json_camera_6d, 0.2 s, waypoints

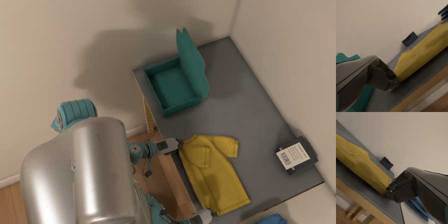R 162 397 1173, 46 19 87, 79 -53 -30, 0, tips 16 36 125, 22 50 126, 3 47 126. L 46 156 1289, 46 19 87, -79 53 30, 0, tips 15 -37 125, 21 -53 126, 6 -51 126. Base. Camera 1254, 0 -43 -90
{"right": {"position": [0.162, 0.397, 1.173], "rotation": [-0.402, -0.826, 0.395, 0.792, -0.530, -0.303], "gripper": 0.000, "thumb": [0.016, 0.036, 0.125], "index": [0.022, 0.050, 0.126], "middle": [0.003, 0.047, 0.126]}, "left": {"position": [0.046, 0.156, 1.289], "rotation": [0.399, 0.826, -0.397, -0.792, 0.529, 0.304], "gripper": 0.000, "thumb": [0.015, -0.037, 0.125], "index": [0.021, -0.053, 0.126], "middle": [0.006, -0.051, 0.126]}, "base": [0.000, 0.000, 0.000]}

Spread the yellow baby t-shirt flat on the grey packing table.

{"right": {"position": [0.162, 0.397, 1.173], "rotation": [-0.402, -0.826, 0.395, 0.792, -0.530, -0.303], "gripper": 0.001, "thumb": [0.019, 0.066, 0.112], "index": [0.019, 0.034, 0.118], "middle": [0.004, 0.041, 0.121]}, "left": {"position": [0.046, 0.156, 1.289], "rotation": [0.399, 0.826, -0.397, -0.792, 0.529, 0.304], "gripper": 0.000, "thumb": [0.018, -0.066, 0.112], "index": [0.019, -0.036, 0.118], "middle": [0.005, -0.042, 0.121]}, "base": [0.000, 0.000, 0.000]}
